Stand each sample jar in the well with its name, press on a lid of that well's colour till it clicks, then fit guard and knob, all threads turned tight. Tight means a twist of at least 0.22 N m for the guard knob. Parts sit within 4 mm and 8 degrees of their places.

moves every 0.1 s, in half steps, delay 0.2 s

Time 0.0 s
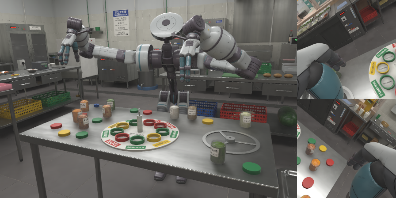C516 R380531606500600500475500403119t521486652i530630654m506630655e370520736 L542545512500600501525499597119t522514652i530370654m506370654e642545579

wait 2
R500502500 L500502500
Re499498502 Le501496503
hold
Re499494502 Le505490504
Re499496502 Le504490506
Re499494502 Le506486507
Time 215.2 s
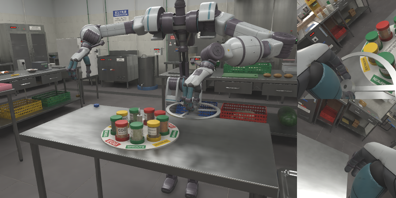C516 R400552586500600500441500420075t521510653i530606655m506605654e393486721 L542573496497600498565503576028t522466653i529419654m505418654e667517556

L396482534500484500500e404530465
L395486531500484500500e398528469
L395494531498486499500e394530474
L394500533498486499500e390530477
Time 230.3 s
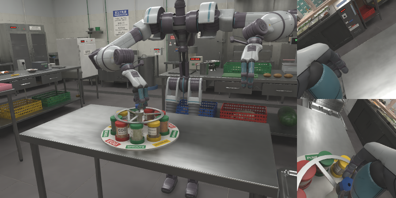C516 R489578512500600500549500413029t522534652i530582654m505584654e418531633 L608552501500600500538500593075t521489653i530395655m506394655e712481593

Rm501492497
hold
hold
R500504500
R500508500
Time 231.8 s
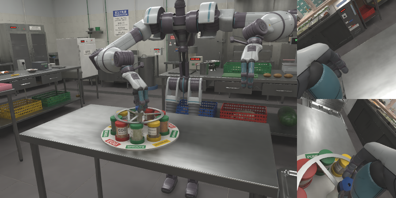C516 R489580512500600499548499412029t522534652i530582654m506584653e419532633 L608552501500600500538500593075t521489653i530395655m506394655e712481593

R499506502500578500500
R499506502502592501500
R499506502502600501500
R499506502502604501500
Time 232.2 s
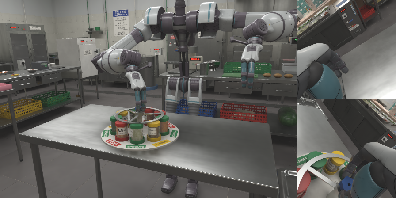C516 R489580512501600499504499400029t521535652i531582654m506585653e425541633 L608552501500600500538500593075t521489653i530395655m506394655e712481593

R498506504501606503500e583544448
R498506506501606503500
R499506506503604503500
R501506507504578502500e578518451
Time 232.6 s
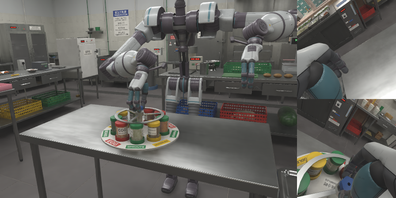C516 R489580511501600499435500424029t523535652i531582654m506584653e442550624 L608552501500600500538500593075t521489653i530395655m506394655e712481593

R501506509503544503500
R501506509503522503500
R501504509502514501500
R509502504501512498500e480462476
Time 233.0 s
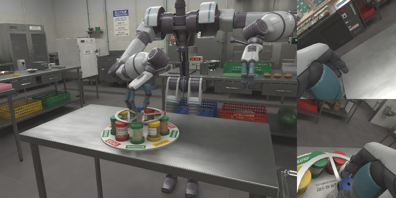C516 R489580511500600499408499462028t524535652i531583654m506584653e453553616 L608552501500600500538500593075t521489653i530395655m506394655e712481593

R507504505503512499500e437404460
R499504508503510499500t500526491i498478492m501487496e439404465
R498504510503506499500e470452485
hold
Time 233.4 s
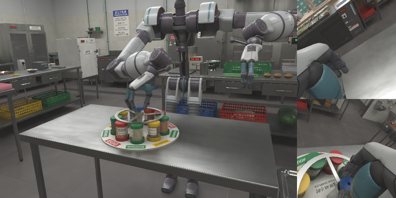C516 R489580511499600498405499470028t523535652i531583654m506585653e445539610 L608551501500600500538500593075t521489653i530395655m506394655e712481593

R501504509
Rt498525492i498480494m500490497
Rt499511497i499491498m500495499
R501504507503500499500t499500500i501500500m500501500
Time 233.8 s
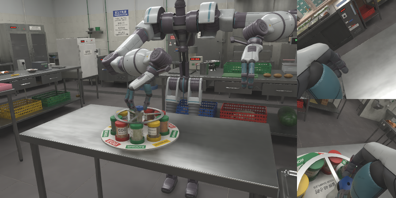C516 R489580511499600499404499471028t524535652i531583654m506584653e444537610 L608552501500600500538500593075t521489653i530395655m506394655e712481593

R499504506t500499500i500501500
R498502504m500501500
R496500500t499500500i499500500m500501500
R494498498500498500500t499499500i500501500m500502500
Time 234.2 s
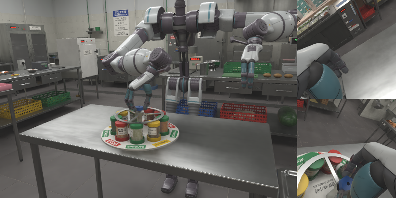C516 R489580512500600500404499471032t525533652i532585654m506585654e444537610 L608552501500600500538500593075t521489653i530395655m506394655e712481593

R494498498500488500500t498494500i500505500m500506500
R496500500500472500500t497490500i499508500m500508501
R497500501500446500500t496490500i499506500m500506501
R500500500500418500500t498495500i499503500e422468549
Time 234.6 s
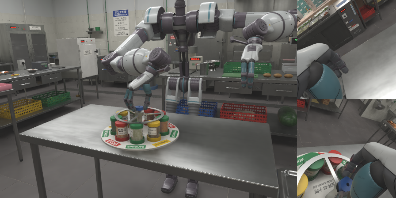C516 R488580511500600500406499466040t524528653i531588654m506589654e441536611 L608551501500600500538500593075t521489653i530395655m506394655e712481593

R498500499501402498500t499499500
R499498502501396498500e413456565
R499500502499396497500
R500498500499396497500e431454555
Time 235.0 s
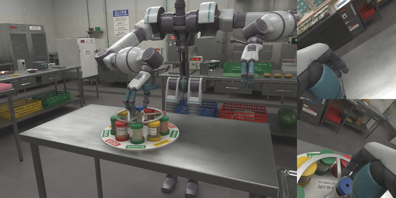C516 R488580511499600501441500419051t521522653i530593654m506594654e426529621 L608551501500600500538500593075t521489653i530395655m506394655e712481593

R500500500500402496500
R498498499500410496500
R498498499500416496500e470444509
R499498497500424496500
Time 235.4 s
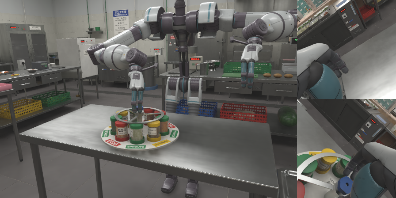C516 R488580511498600501510501401051t521522653i530593654m506594654e415520629 L608551501500600500538500593075t521489653i530395655m506394655e712481593

R499496497500432496500
R502502501502434496500
R501500498501432498500
R501498498501430498500
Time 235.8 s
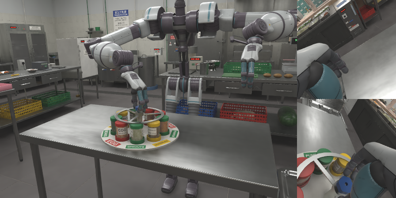C516 R488580511499600500560501420051t521522653i530593654m506594654e413513627 L608552501500600500538500593075t521489653i530395655m506394655e712481593

R502500501501428498500e530504461
R503500499501422498500e539492445
R501498498502414501500
R503500499502406501500
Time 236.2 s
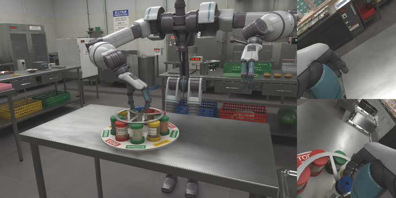C516 R487580511500600499591500459051t521522653i530593654m506594654e419513619 L608551501500600500538500593075t521489653i530395655m506394655e712481593

R504500500502400501500e579488412
R503500497502396501500
R502496496501396503500
R504500500503396503500e594470418
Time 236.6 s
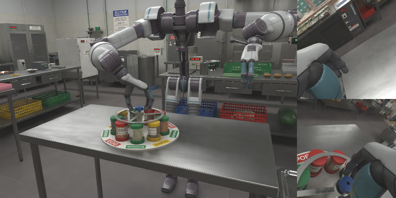C516 R487580511501600498596500527051t521522653i530593654m506594654e434511603 L608552501500600500538500593075t521489653i530395655m506394655e712481593

R504498502503396503500
R503496499502396505500
R503498499502398505500e566468452
R503498499500416504500e545456465
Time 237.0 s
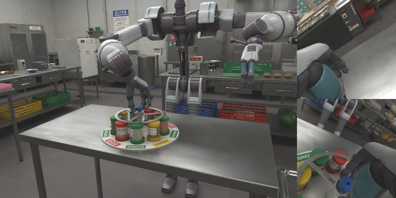C516 R488580511502600499552500585051t521522653i530593654m506594654e451506589 L608552501500600500538500593075t521489653i530395655m506394655e712481593

R502498501501440503500e525458476
R498496499501468503500
hold
hold
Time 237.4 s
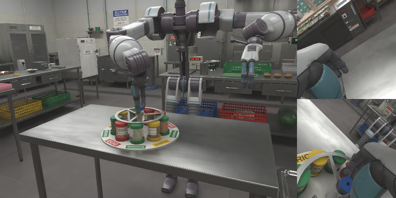C516 R488579511501600499501501600051t521522653i530593654m506594654e457499584 L608551501500600500538500593075t521489653i530395655m506394655e712481593

hold
Rt500501500m500499500
Rt500504500i500496500m500495500
Rt500508500i500493500m500492500
